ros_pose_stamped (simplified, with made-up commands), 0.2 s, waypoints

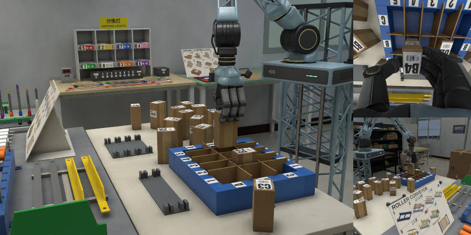R 642 111 227, 0 0 -100, 30 95 0, 39, tips 0 -33 175, 30 29 178, 0 30 178, -30 30 178. Camera 1575 1032 548, -59 -77 -25, -79 61 -2
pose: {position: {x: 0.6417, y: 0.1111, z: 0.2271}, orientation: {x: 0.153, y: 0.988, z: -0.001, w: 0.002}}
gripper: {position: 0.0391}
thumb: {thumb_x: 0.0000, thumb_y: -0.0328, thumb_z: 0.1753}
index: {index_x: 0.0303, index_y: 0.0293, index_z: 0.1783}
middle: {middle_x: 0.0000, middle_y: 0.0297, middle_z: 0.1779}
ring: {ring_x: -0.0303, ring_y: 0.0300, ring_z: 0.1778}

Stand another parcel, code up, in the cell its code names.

pose: {position: {x: 0.6412, y: 0.1099, z: 0.2219}, orientation: {x: 0.153, y: 0.988, z: 0.000, w: -0.004}}
gripper: {position: 0.0242}
thumb: {thumb_x: 0.0000, thumb_y: -0.0242, thumb_z: 0.1730}
index: {index_x: 0.0303, index_y: 0.0238, index_z: 0.1772}
middle: {middle_x: 0.0000, middle_y: 0.0241, middle_z: 0.1771}
ring: {ring_x: -0.0303, ring_y: 0.0261, ring_z: 0.1763}
